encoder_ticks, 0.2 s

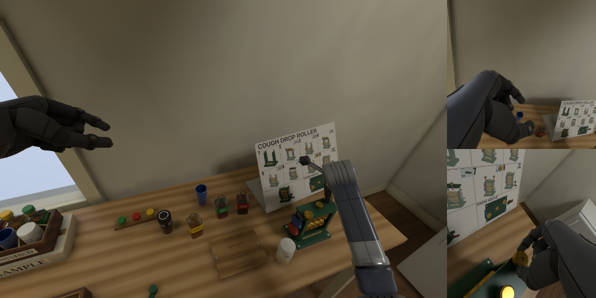R joints 31 38 -33 80 -6 -86 45, 586 -344 174, 0 0 -100, 71 -70 0, 7, tips 6 34 122, 17 66 124, 6 45 63, -10 42 57, -22 42 51. L joints 70 83 -20 128 90 -98 100, 378 205 572, 41 -71 -57, -87 -50 0, 19, tips 15 -23 124, 15 -70 126, 6 -44 74, -10 -40 66, -21 -39 59. Torso joints 720. Base. Camera 119 5 753, 78 3 -63, 4 -100 0
2398,2478,1668,2959,1979,1073,2564,7,6,34,122,17,66,124,6,45,63,-10,42,57,-22,42,51,2849,2996,1818,3503,3073,928,3183,19,15,-23,124,15,-70,126,6,-44,74,-10,-40,66,-21,-39,59,720,0,0,2048

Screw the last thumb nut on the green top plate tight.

2397,2482,1670,2956,1977,1071,2564,0,32,84,86,27,15,89,6,45,63,-11,42,57,-21,42,51,2848,2996,1816,3503,3072,929,3183,19,15,-23,125,15,-70,126,6,-43,74,-10,-40,65,-21,-40,59,721,0,0,2048
